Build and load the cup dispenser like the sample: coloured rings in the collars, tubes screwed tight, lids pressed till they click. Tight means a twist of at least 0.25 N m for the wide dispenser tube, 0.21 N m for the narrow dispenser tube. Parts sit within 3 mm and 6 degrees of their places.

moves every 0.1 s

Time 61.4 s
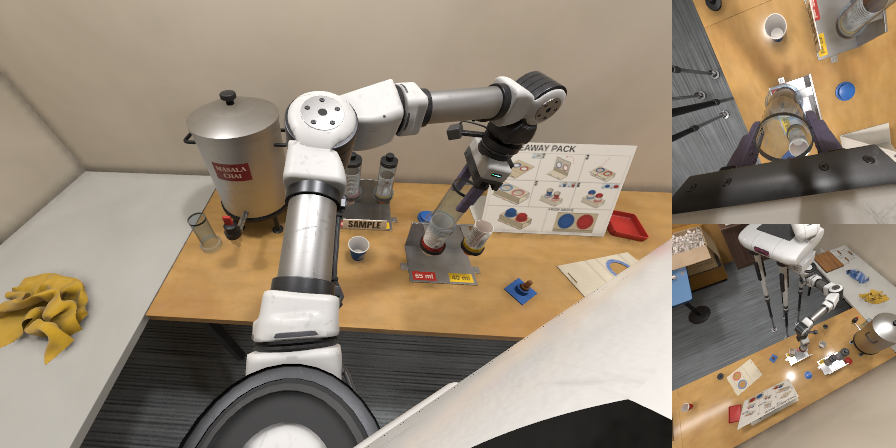C548 R574603360483598504515499599060e497547330

R498503501499500498500
R498505500499500496500
R496506500499500493500
R495506500499500490500
R495505501498500490500
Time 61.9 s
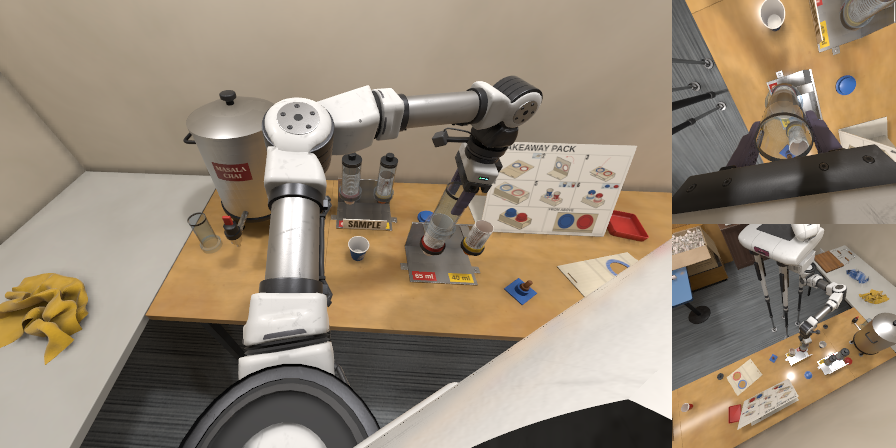C548 R572606360495600502515499599060e490549331

R495504501498500492500
hold
hold
hold
hold
hold
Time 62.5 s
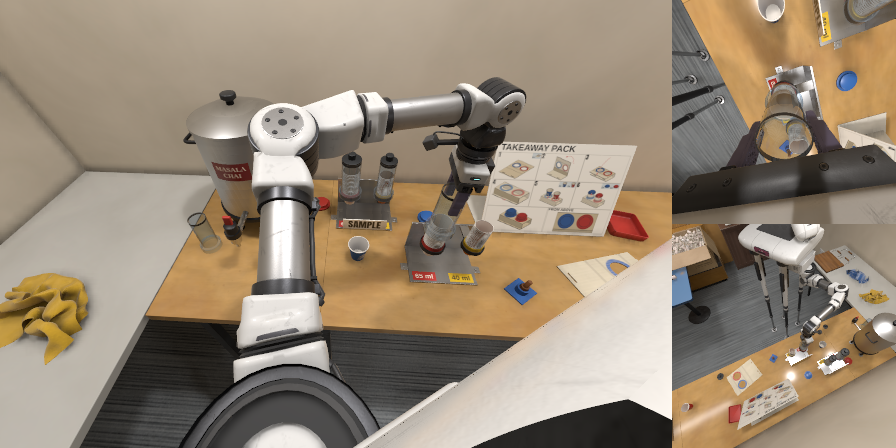C548 R571607361500600500515500599060e485551331

R500508500
R500516499
R500523499
R500525500
R500522500
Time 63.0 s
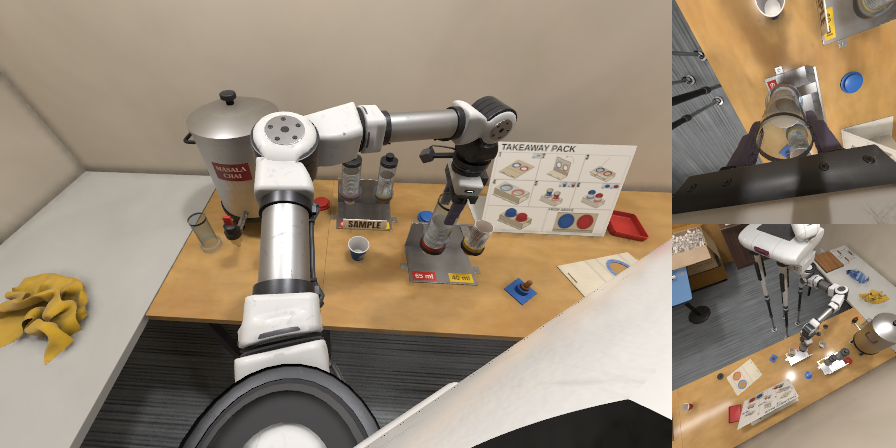C548 R571616360500600500515500599060e485555332

R500517499
R500512499
R500509500e499508502
hold
hold
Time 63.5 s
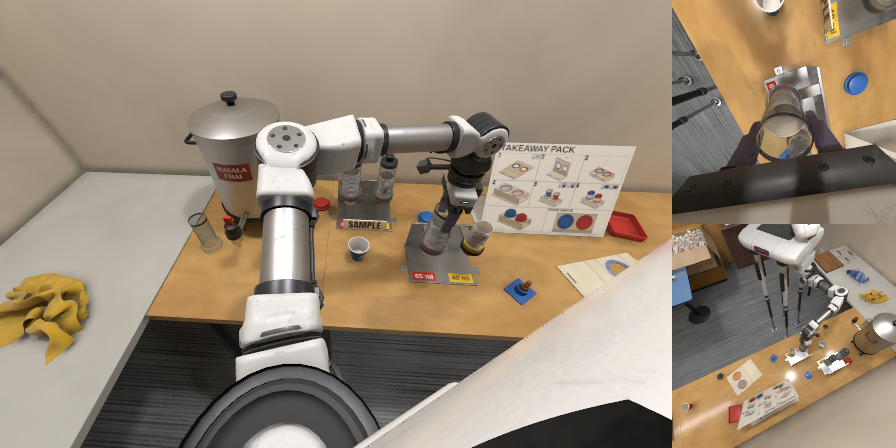C548 R571621360500600501515499599060e484558333

hold
R500506501500513500500
R500505501500528500500
R500503499499542500500
R500502498500553500500
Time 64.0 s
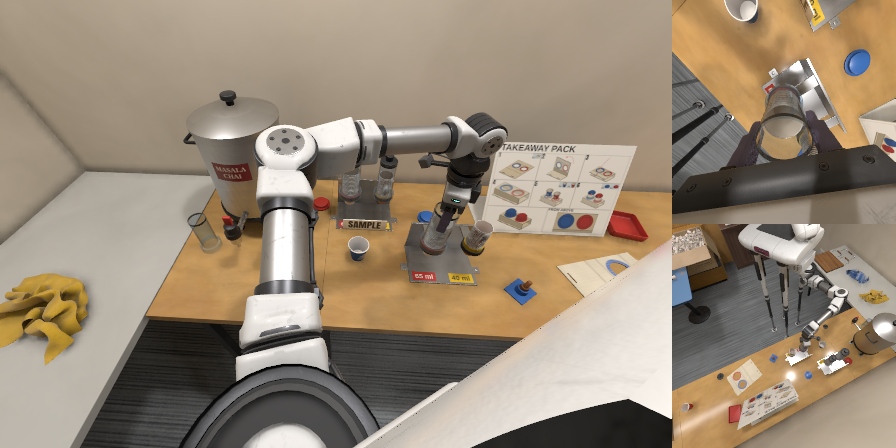C548 R571622361500600501549499587060e484560333

R500502498500558500500
R500502498500559501500
R499502497500559501500
R499501497500559501500
R499501497500559501500
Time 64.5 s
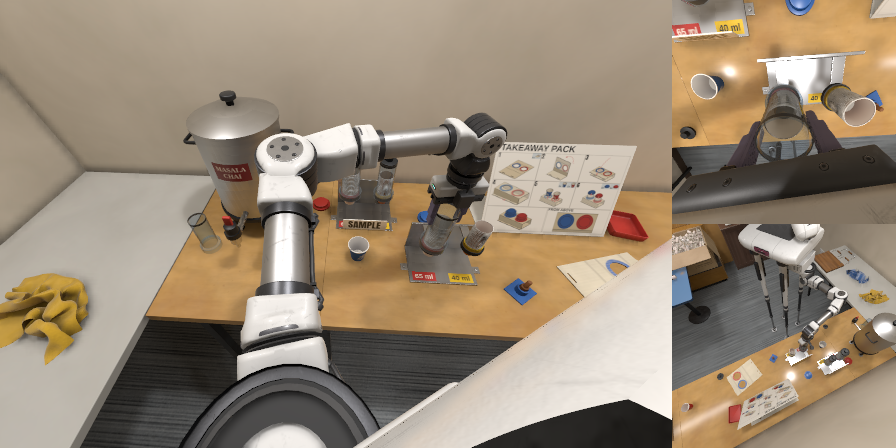C548 R571622361501600501600499499060e484563334

R498501497500559501500
R498501497500558501500
R498500497500558501500
R498500498500559501500
R497500498500559501500
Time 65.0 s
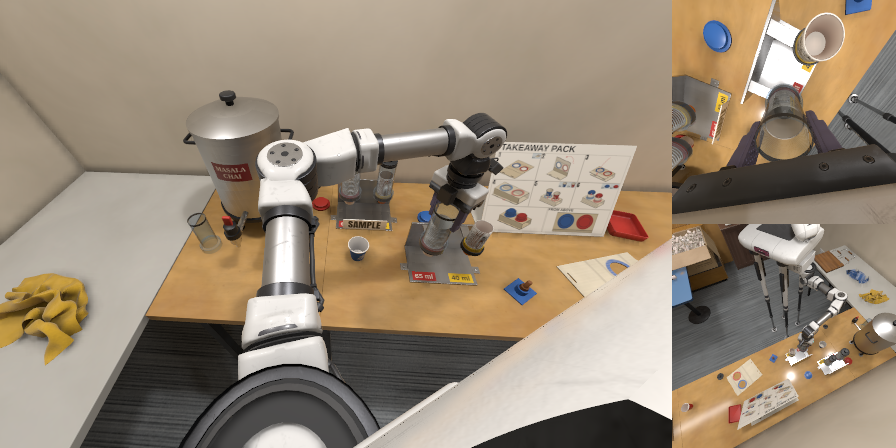C548 R571622361501600500546500411060e483566334

R497500498501559501500
R497500499501559501500e500507501
R497499499501559501500
R497499499501558501500
R497499500501558501500
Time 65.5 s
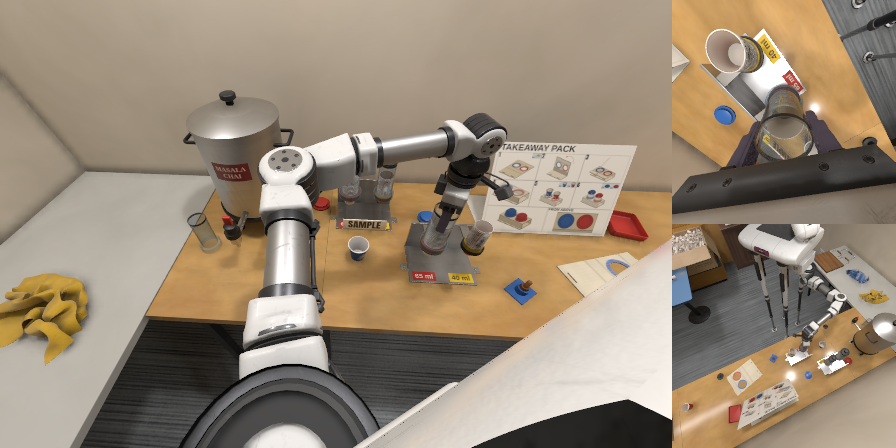C548 R571622360501600500444500417060e483569335

R498499500501559501500
R498498500501559500500
R498498500501558500500
R498497500501558500500
R499496500501559500500
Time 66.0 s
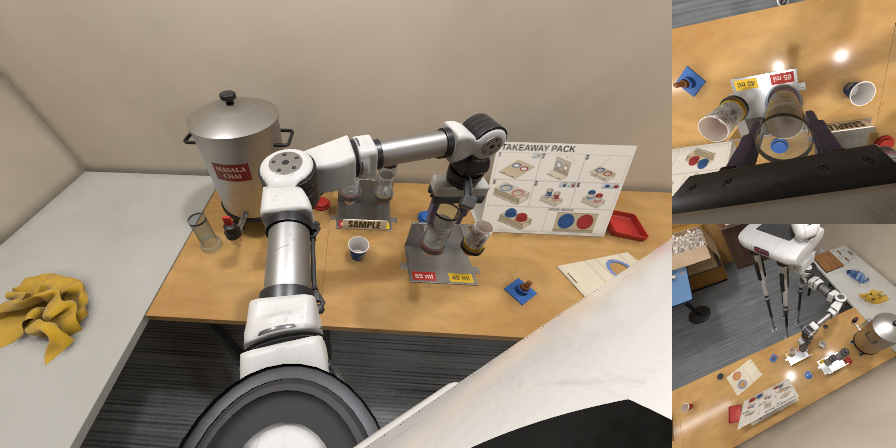C548 R571622360500600500401500510060e484571335

R499495500501559500500
R500494500501557500500
R500494500501548500500
R500493500501536500500
R500493500500520500500
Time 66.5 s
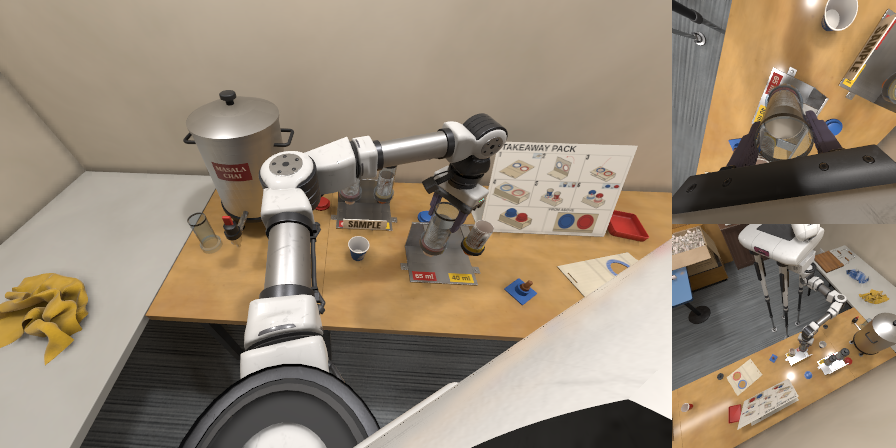C548 R571622360500600500448500586060e484571335

hold
hold
hold
R500499499
hold
hold
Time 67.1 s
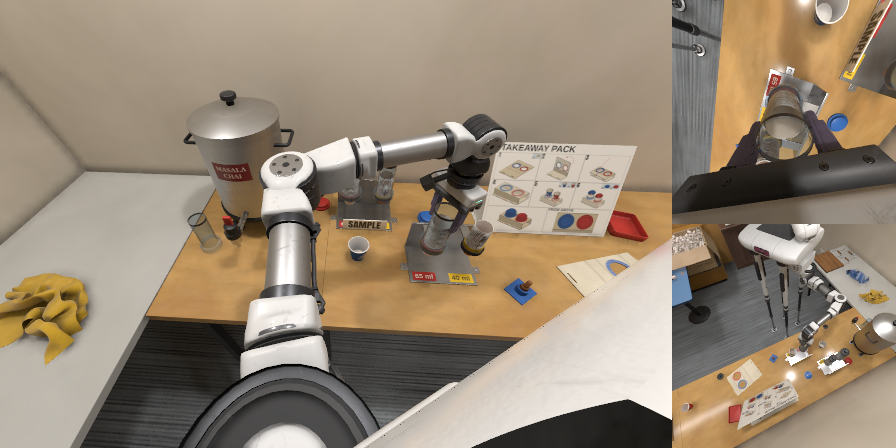C548 R571622360500600500453500588060e484572335

hold
R500500500
hold
hold
hold
R500500500500500500514
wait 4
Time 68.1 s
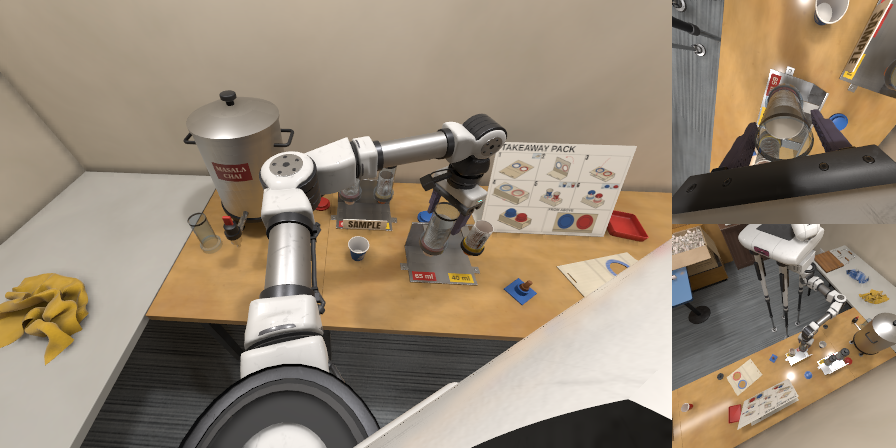C548 R571622361500600500453500588074e484572335

hold
R500499500500497500500
R500497499500485500500
R500495499501471500500
R500496500501457500500
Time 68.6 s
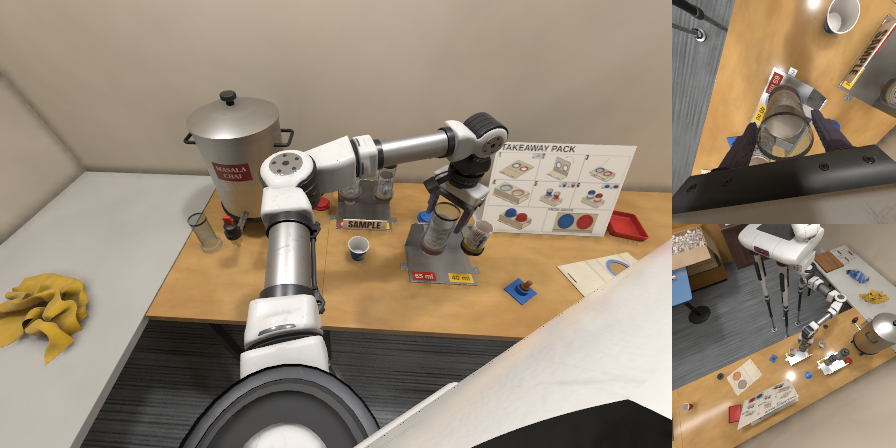C548 R571621360500600501435499576074e484571335

R500499500500447500500
R500501500500443499500
R501501500500442499500
R500501500500441500500
R500501500500441500500
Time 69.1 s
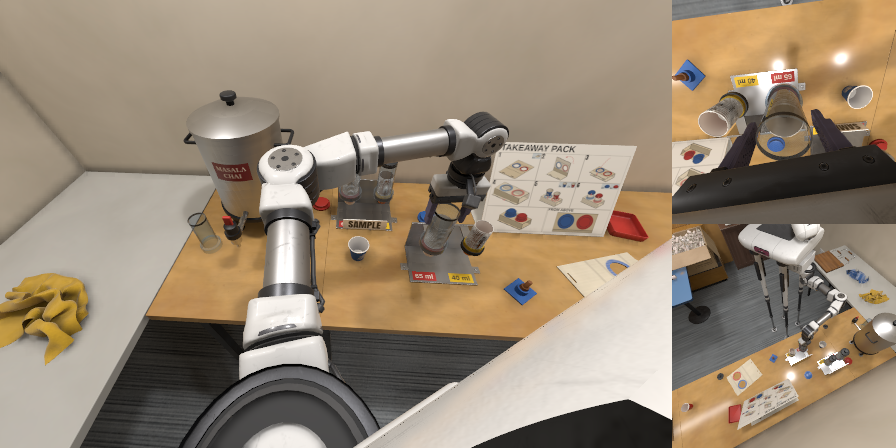C548 R571621360500600501402500483074e484568335

R500500500500441500500e500500500
R500500500500442499500
R500501500500442499500
R499501500500441500500
R500501499500441500500
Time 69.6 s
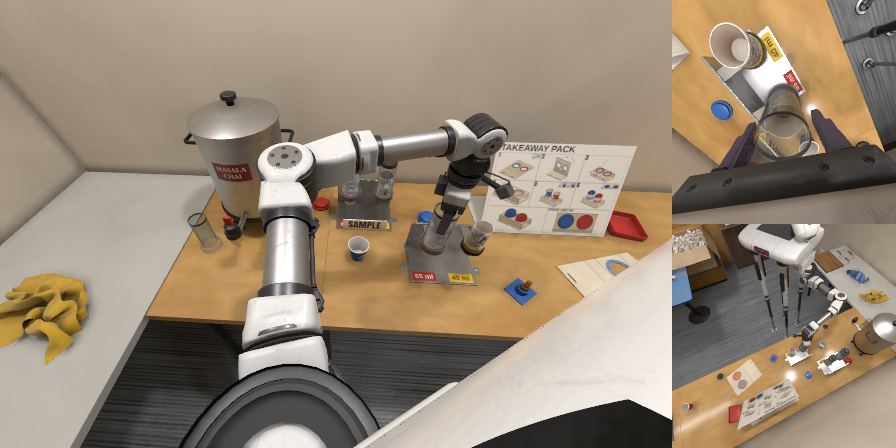C548 R571622360500600501470501405074e484567335

R500501500500442500500
R500501500500442500500
R500500500500441500500
R500500500501441500500
R500501500501442500500
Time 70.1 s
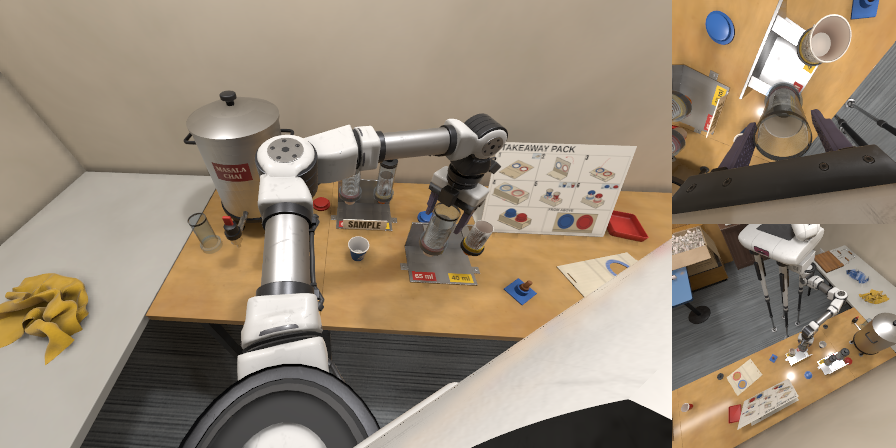C548 R571622360500600501571501429074e484563334

R500501500500442499500
R500501500500442499500e498497499
R499501500500441500500
R499501500500441500500
R500500500500442500500
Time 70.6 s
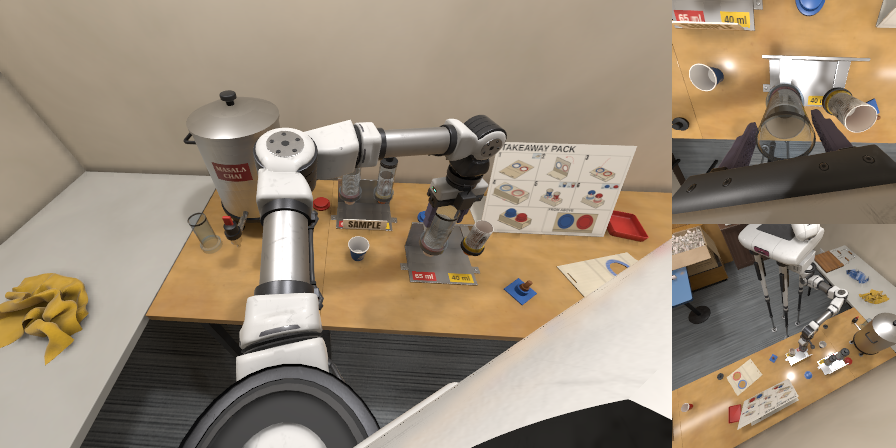C548 R571623360500600501595500530074e484560333

R500500500500442500500
R500501500500441500500
R500501500500444500500
R500501499500454500500e501496499
R500500500500466500500
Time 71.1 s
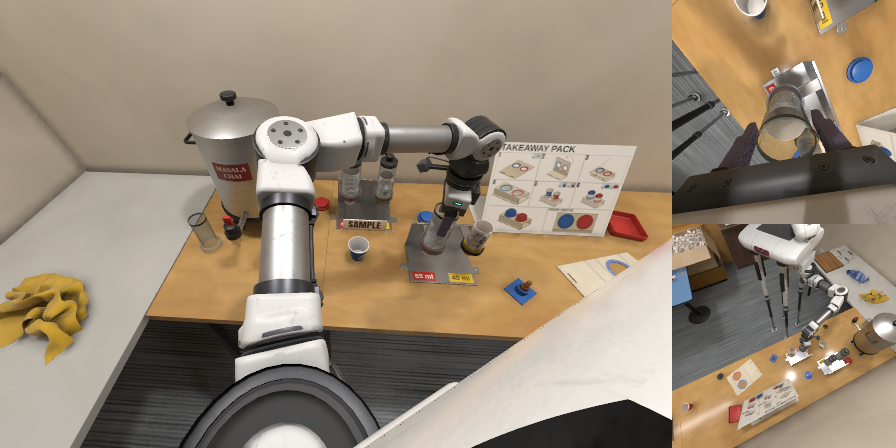C548 R571623360500600500525500597074e484556333

R500500500500481500500
hold
hold
R500500500500501500482
hold
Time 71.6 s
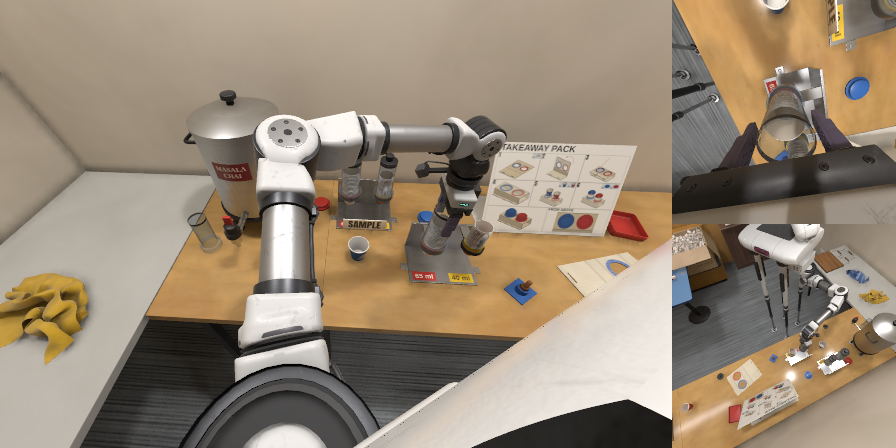C548 R571623360500600500509500600074e485555332

hold
hold
hold
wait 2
R500500498500508500500
R500500498500521500500
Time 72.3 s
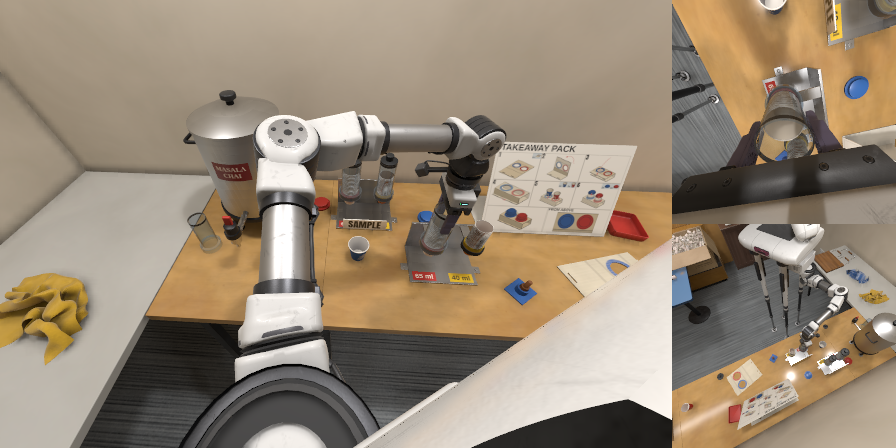C548 R571623361500600501513499599060e485556332

R500500498500537500500
R500500498500550500500
R500500498500557500500
R500500497500559501500
R499500497500560501500
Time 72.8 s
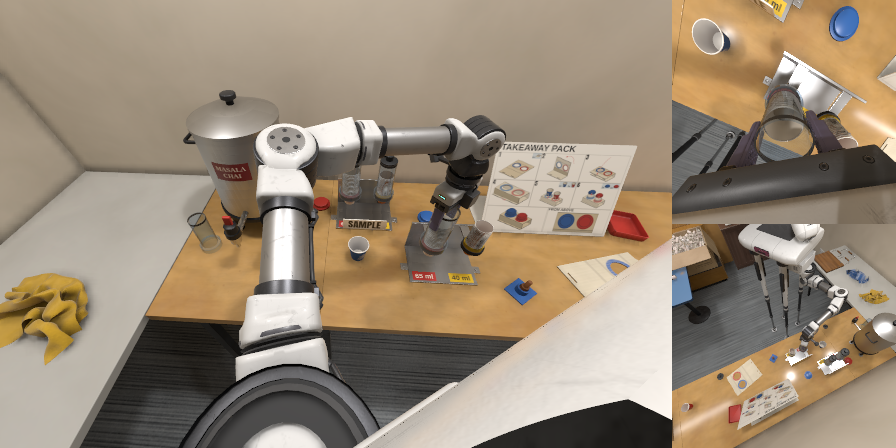C548 R571623361500600501585499553060e484559333

R499500497500560501500
R499500497499560501500
R499500497499560501500
R499500497500559501500
R498500497500559501500
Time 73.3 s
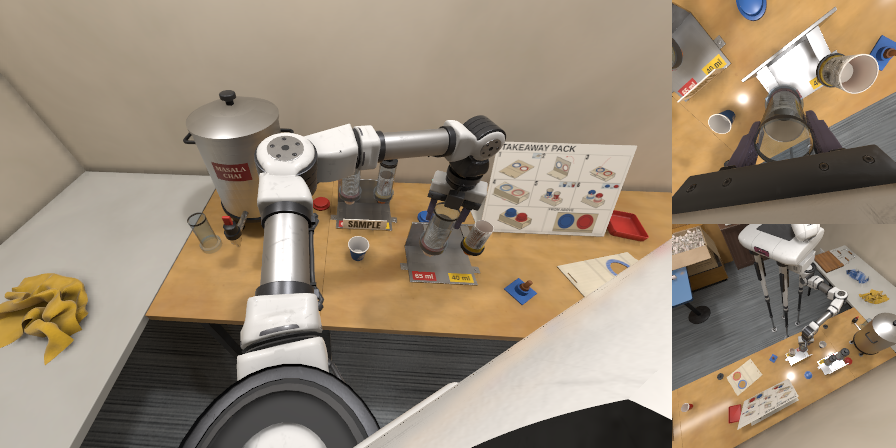C548 R571623361501600501586500449060e484563334

R498500497500560501500
R498500497500560501500
R498500497500559501500
R497500497500559501500
R497500498501560501500
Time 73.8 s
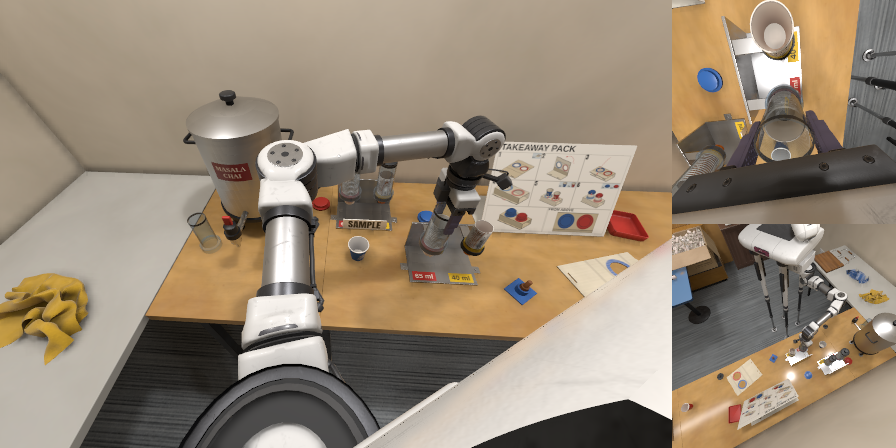C548 R571623360501600500495500400060e483566334

R497500498501560501500
R497500498501559501500
R498500499501559501500
R498500499501559501500
R498500499500559501500
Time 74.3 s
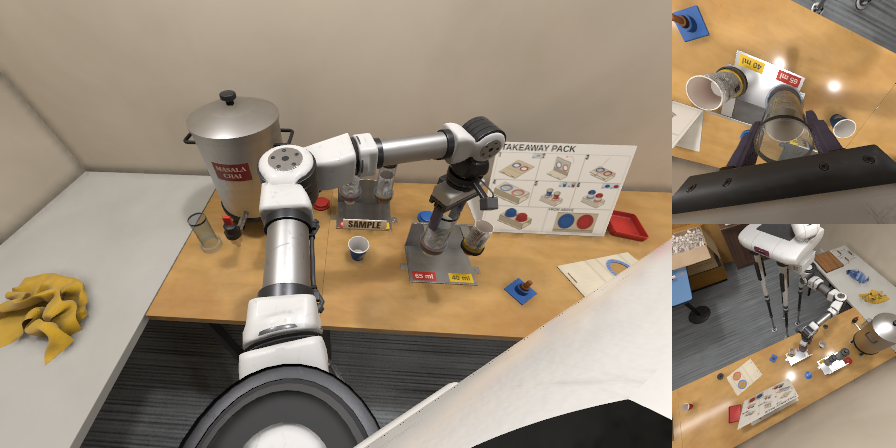C548 R571623360501600501409501458060e483569335

R498500499500559501500
R498500499500560501500
R499500499500560501500
R499500499500559501500
R499500499500552501500
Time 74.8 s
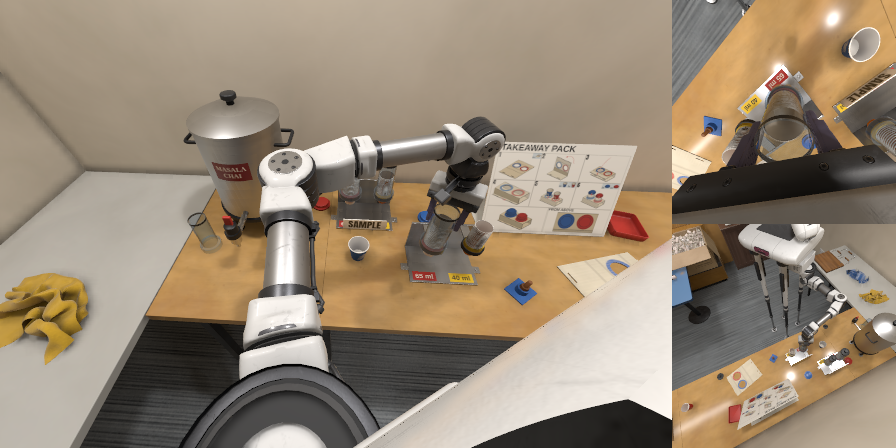C548 R571623360501600500421500561060e483570335

R499500499500542501500
R500500499500527501500
R500499499500512501500
hold
hold
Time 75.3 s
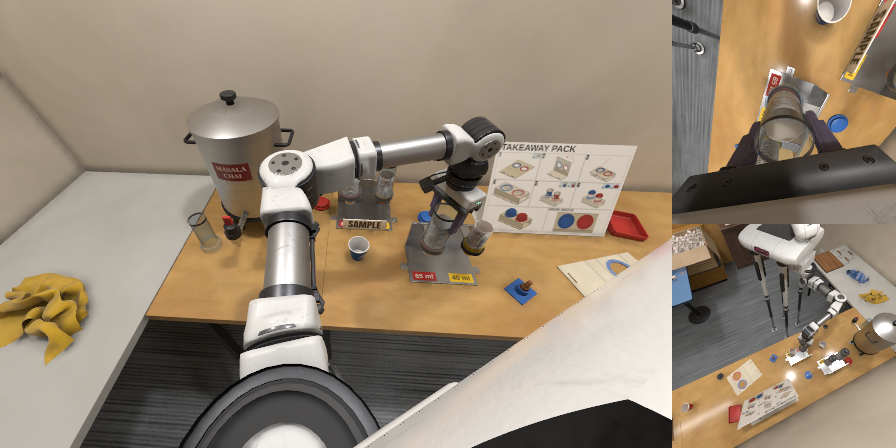C548 R571623360500600500452500588060e483571335

R500499499500501500513
hold
hold
hold
hold
hold
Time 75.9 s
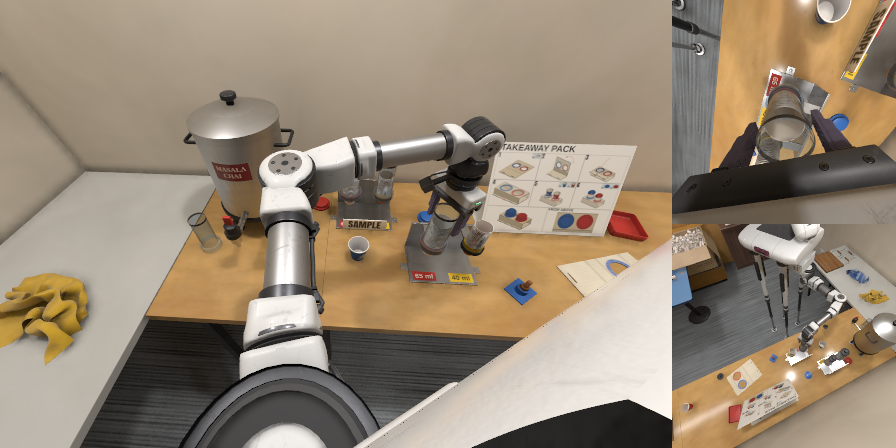C548 R571623360501600500453500588073e483571335

R500501500500497501500
R500500500500485500500e499503500
R500500500500471500500
R499500500500456500500
R500500500500446500500
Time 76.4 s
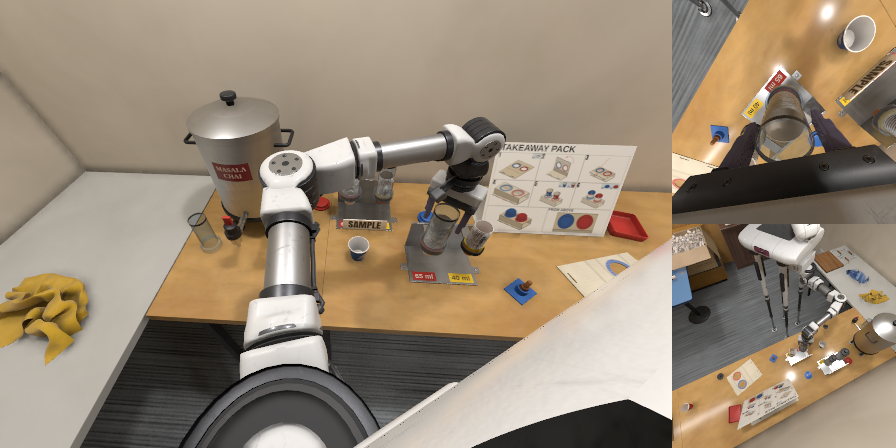C548 R571623360500600500416500554073e484571335

R500500500500441500500
R500500500500440500500
R500500500501441500500
R500500500501441500500e500499500
R500500500500440499500
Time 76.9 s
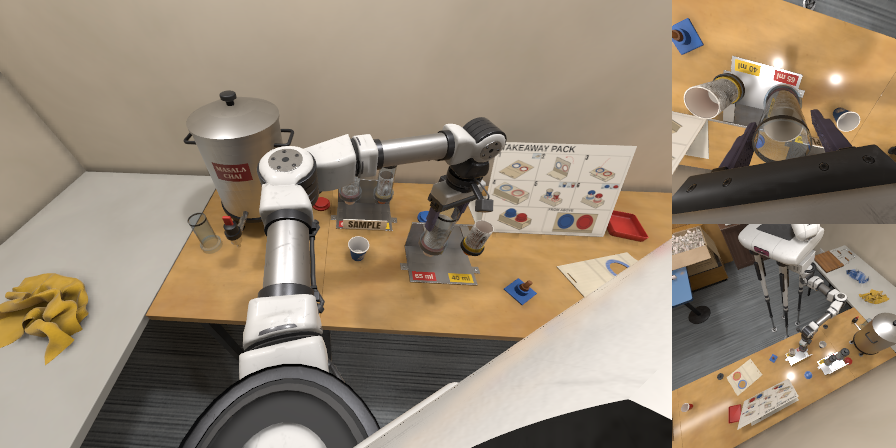C548 R571624360500600501414500449073e484569335

R500500500500443499500
R500500500500453500500
R500500500500465500500
R500500500500481500500
hold
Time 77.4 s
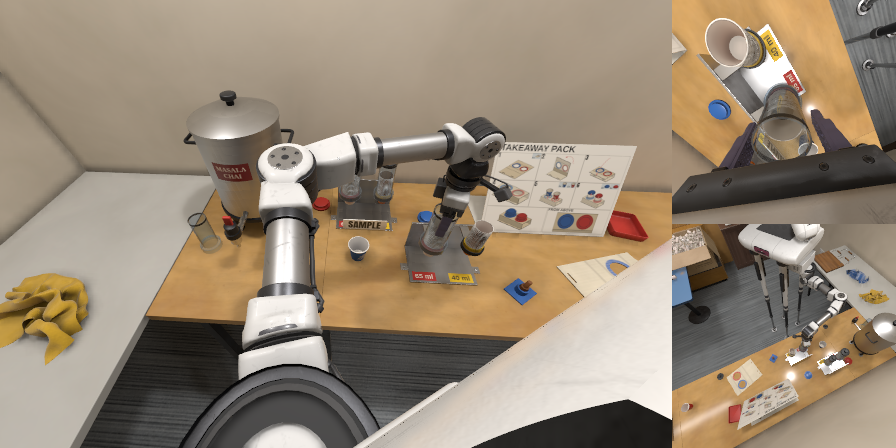C548 R571624360500600501462501408073e483568335

hold
R500500500500500500483
hold
hold
hold
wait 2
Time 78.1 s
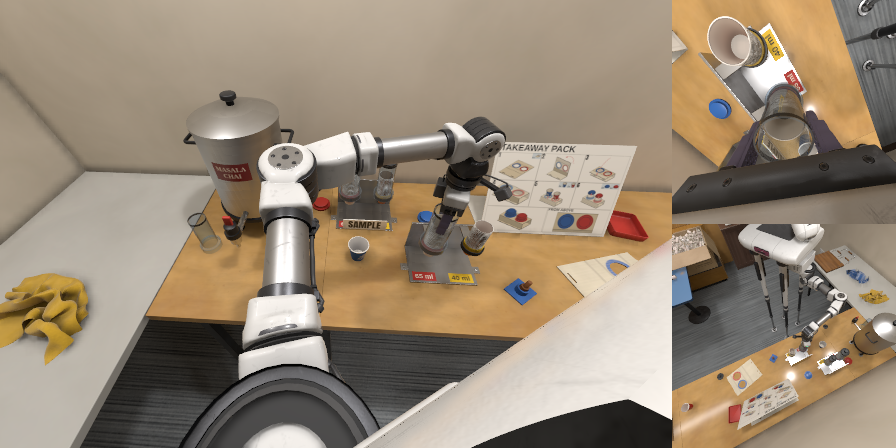C548 R571624361500600501462501407060e484568334

hold
R499500498500509500500
R499500498500521500500
R500500498500536500500
R500500498500548500500
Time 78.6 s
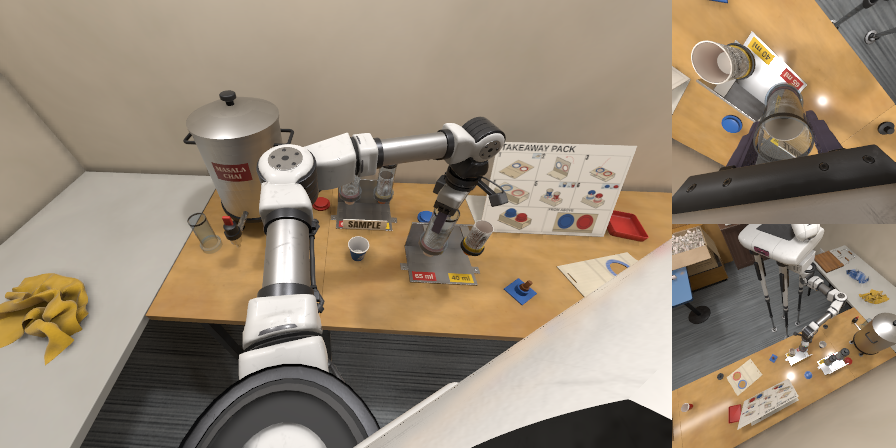C548 R571624361500600501430501428060e483568335

R499500498499555500500
R499500497499558501500
R499500497500558501500
R499500497500558501500
R499500497499552501500
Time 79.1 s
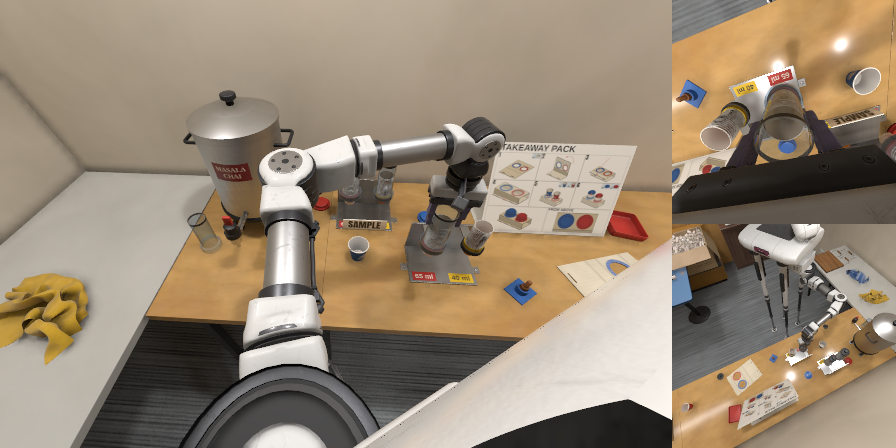C548 R571624361501600501403500523060e483570335

R499500498499541501500
R499500499500528501500
R499500499500514500505
hold
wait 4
R500500500500502501517
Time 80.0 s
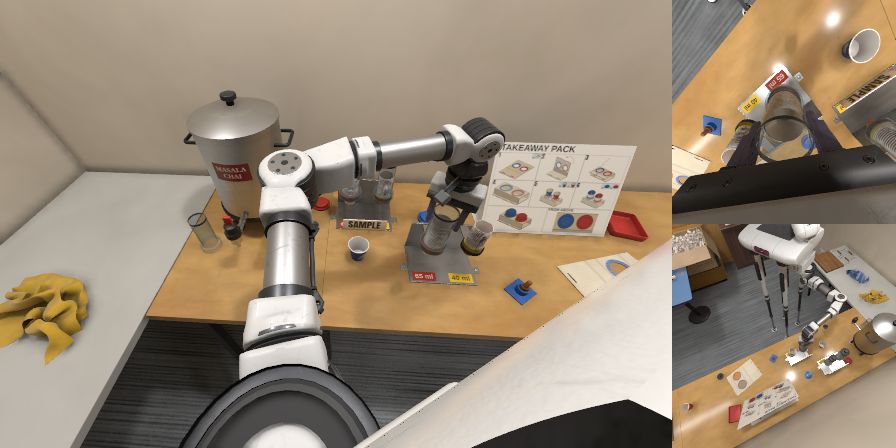C548 R571624360501600501414500552060e483571335

hold
hold
R500500500500501500500
hold
hold
hold
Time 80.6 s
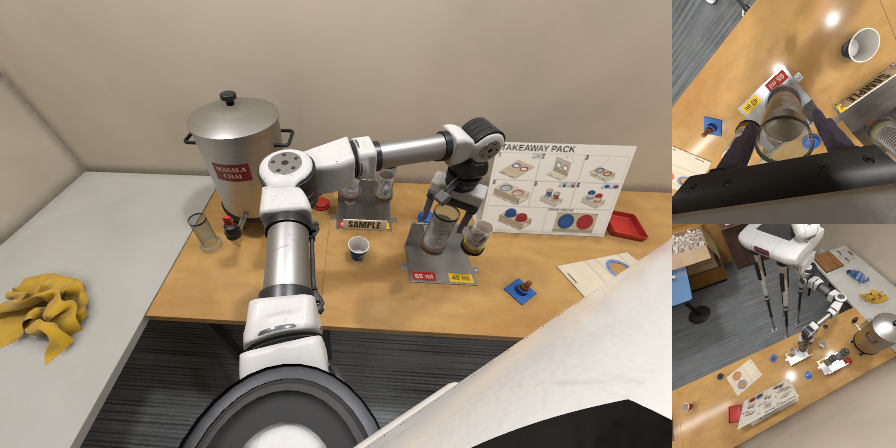C548 R571624360500600500415500553077e483571335

hold
R500491500
R499480500
R499467500500499500500
R496459500500496500500
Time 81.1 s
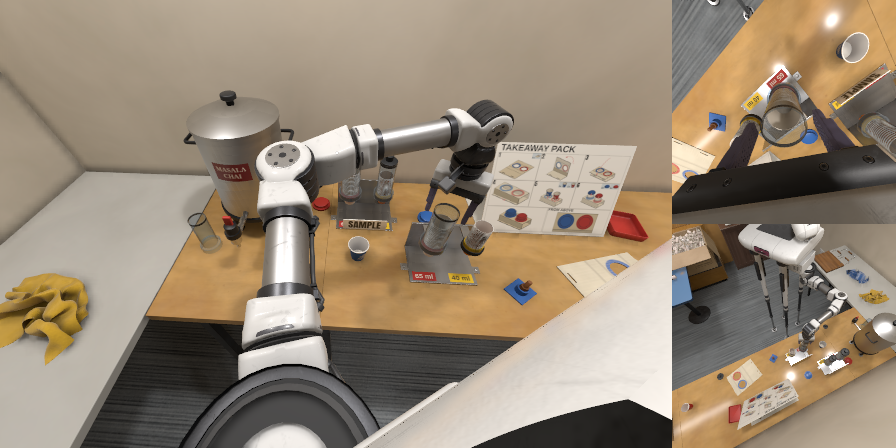C548 R571613360500600500414500552077e483566334

R484455497500485500500
R471457494500473500500e476479492
R461469493500464500500
R456482492499459500500
R455489492499457500500
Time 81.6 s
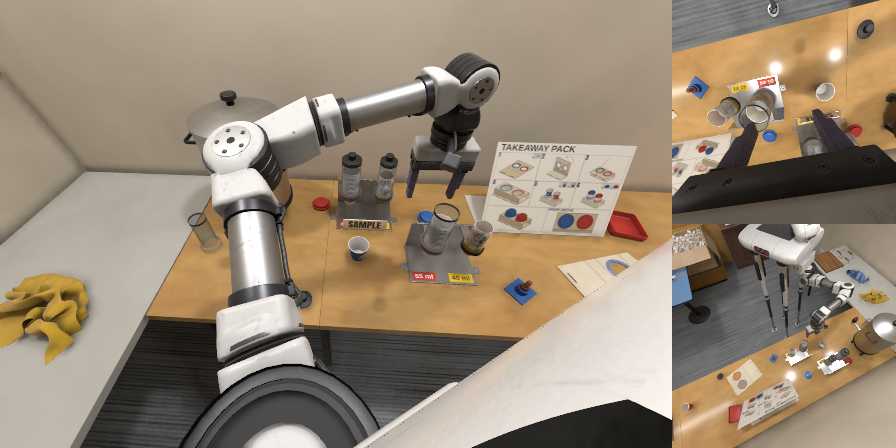C548 R552596357501600501400501495077e469556330

R455490491499457501500
R456490492499458501500
R458490493500458500500
R459491495500457500500
R459492496499457500500
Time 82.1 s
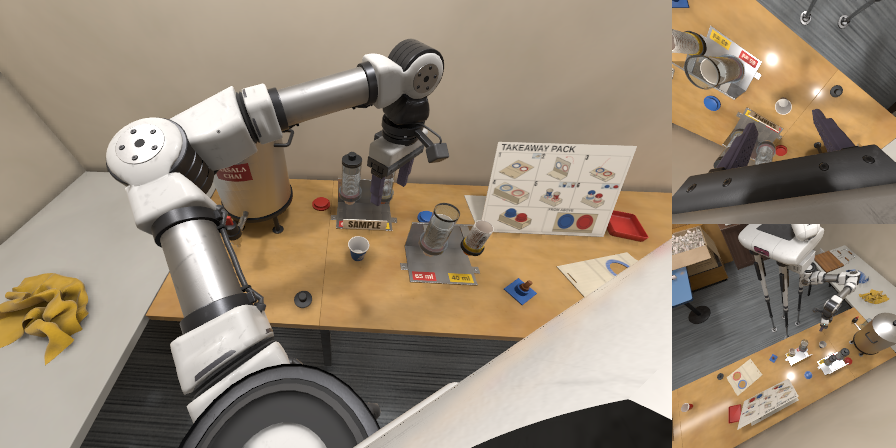C548 R529591354500600500434501425077e449549318

R461492497499458500500
R462493498500458501500
R463494500500457501500
R465496501500457500500
R466497502500458500500
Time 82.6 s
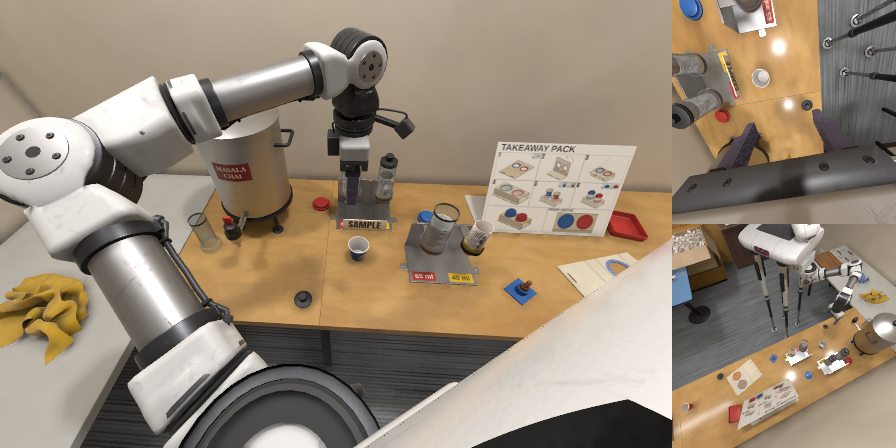C548 R509588353500600500507500400077e435542304

R466497502500458500500e483503483
R467497502500458500500e483507484
R467499502500458500500e486498480
R467499500500457501500e487495479
R468500499500457501500e485504482
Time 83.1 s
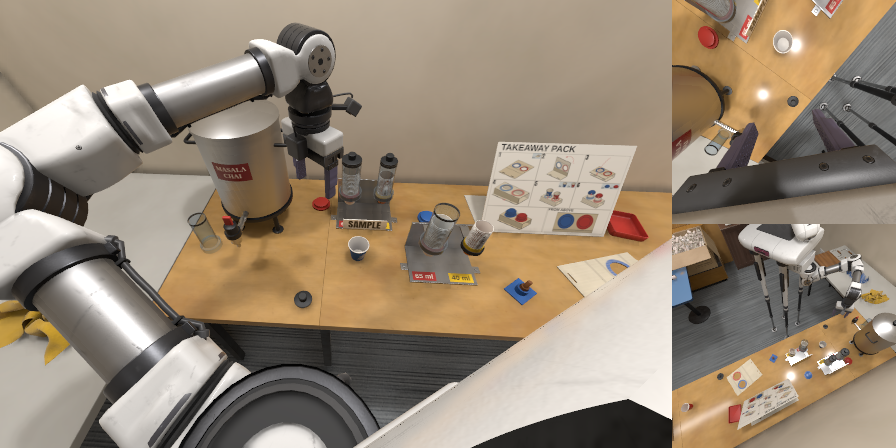C548 R491587354500600500576500435077e427542293

R468501498500458500500e486503481
R467502497500458500500
R467502495500458500500e489496476
R468503494500458500500e487506480
R467505495500458501500e488504479
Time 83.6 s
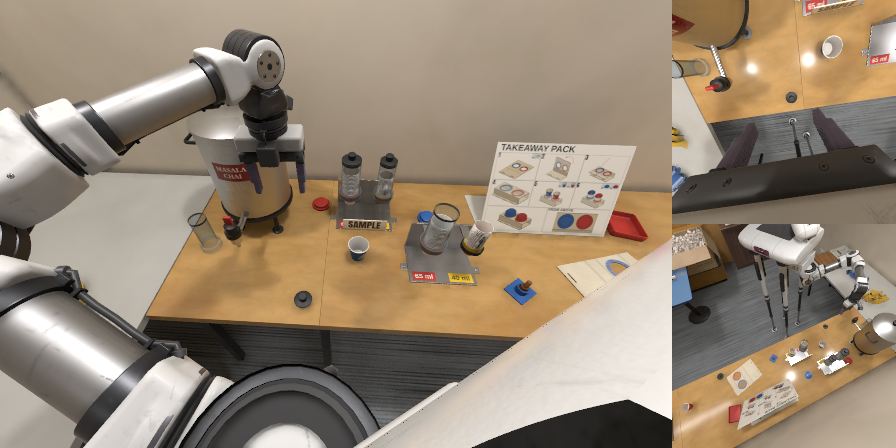C548 R473588352500600500600500509077e419543281

R466506495500457501500e492497477
R464508496500457500500e491500477
R462511497500458500500e489511482
R460514500500458500500e490510484
R459517502499458500500e494504485
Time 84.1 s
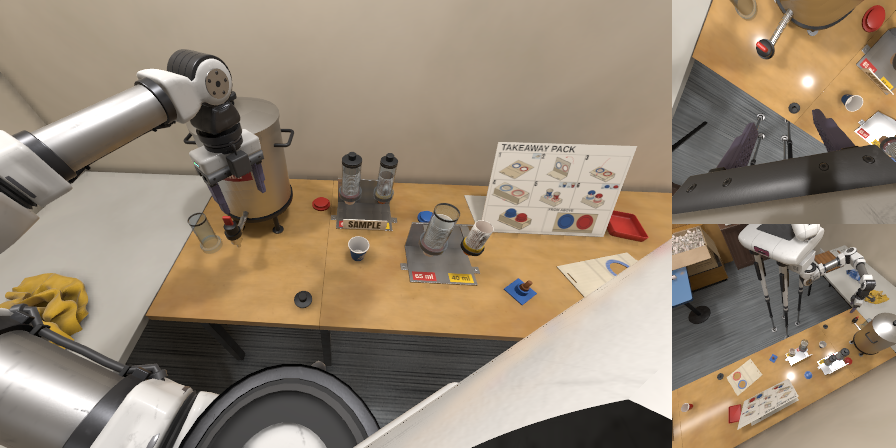C548 R453594351500600500563500578077e414546270

R456519505500458501500e496501487
R453521507500458501500
R451524509500457500500
R449527510500457500500
R447529512500458501500
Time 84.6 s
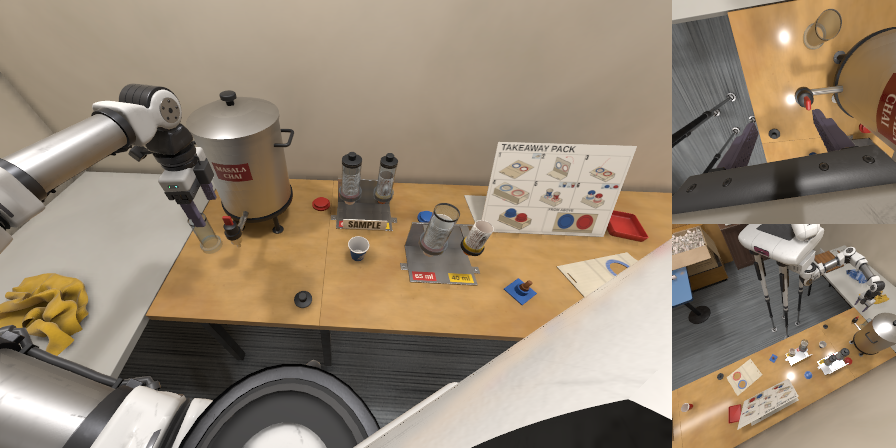C548 R427607356501600500488500599077e412548266

R446530514500458501500
R447531515500458501500
R449532519500460501500
R459533529500468501500
R471533539501476501500
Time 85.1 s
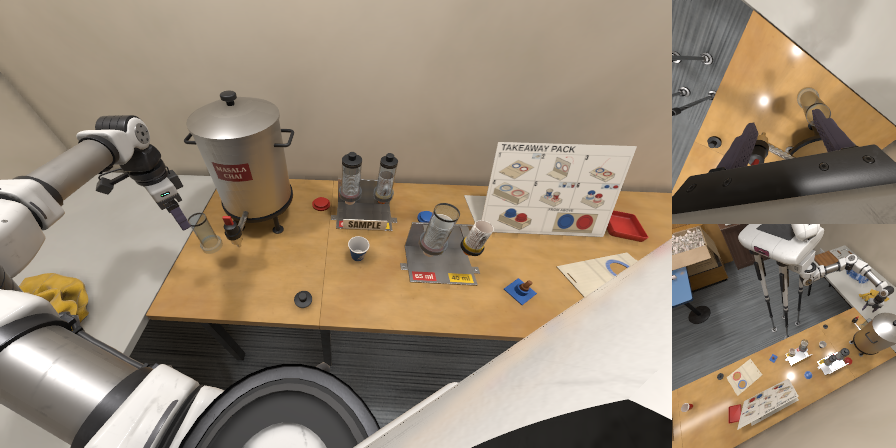C548 R401625367501600499427501569077e412557276

R486528542501487501500
R496521539501495501500
R501514530
R503509521
R503504512
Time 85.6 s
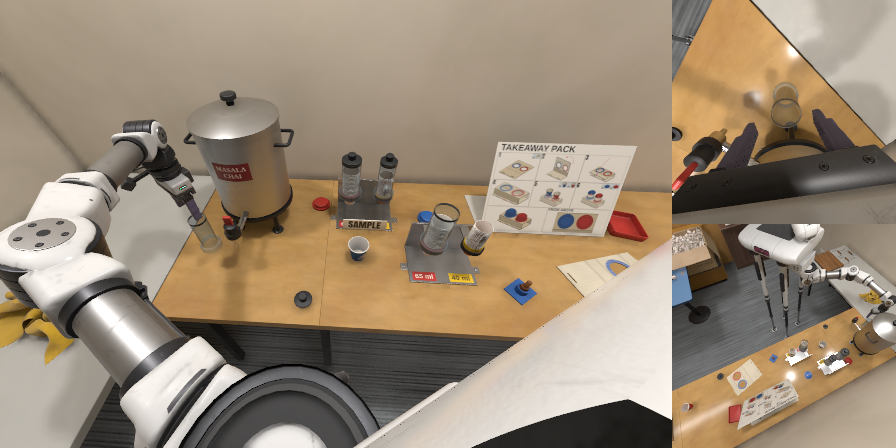C548 R399634383500600500421500562077e419567294

hold
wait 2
R500500500
hold
hold
R500507500500500500497
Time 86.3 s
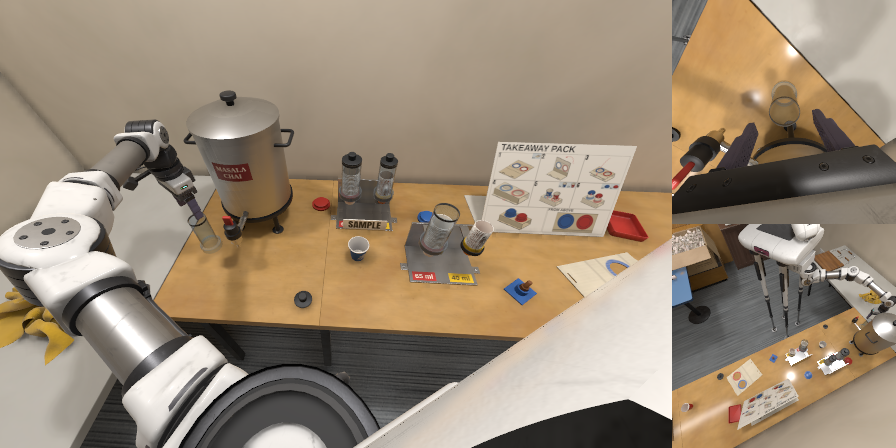C548 R399634383500600500422500562077e420567295

R500515500
R500523500499501500500
R499526500
R500528501
R500526501
